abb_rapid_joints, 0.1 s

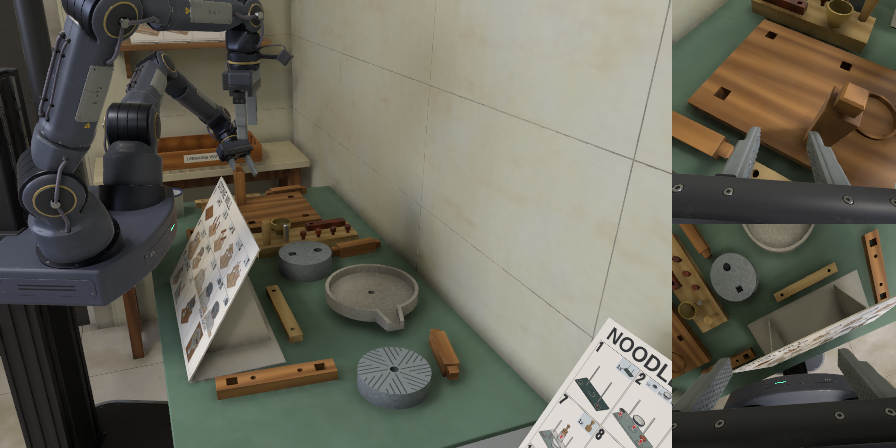R joints -26 30 28 86 -26 85 59, 376 34 423, 0 0 -100, 0 -100 0, 110. L joints 98 56 34 61 5 74 -128, 251 633 107, 49 -51 -71, -71 -70 1, 48. Torso joints 585. Base. Camera 600 -1147 726, -3 91 -41, 100 3 1
T_ROB_R: MoveAbsJ [-25.5,30.1,28.0,85.8,-25.8,84.7,58.6], vmax, fine, tool0;
T_ROB_R: g_MoveTo 110.0;
T_ROB_L: MoveAbsJ [97.7,56.1,33.8,61.4,5.2,74.4,-127.9], vmax, fine, tool0;
T_ROB_L: g_MoveTo 48.3;
Set_torso [585.0];
Set_base [0.0,0.0,0.0];

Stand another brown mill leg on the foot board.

T_ROB_L: MoveAbsJ [99.6,55.3,34.6,65.6,9.5,66.2,-124.1], vmax, fine, tool0;
T_ROB_L: g_MoveTo 45.3;
Set_base [0.0,0.1,0.0];
